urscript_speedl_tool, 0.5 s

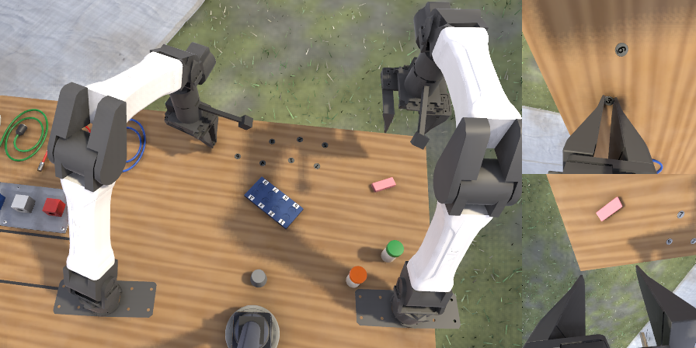R 285 741 459, -2 100 6, -100 -2 7, 75. L -127 852 497, 0 100 -1, -44 -1 -90, 14. Camera 868, -1 90 44, 100 2 0

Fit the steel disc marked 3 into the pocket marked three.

speedl(in_tool([0.000, 0.000, 0.000, 0.00, 0.00, 0.00]), a=5) # right
rq_move(0) # right
speedl(in_tool([0.016, 0.006, -0.035, 0.02, 0.00, 0.04]), a=5) # left
rq_move(209) # left
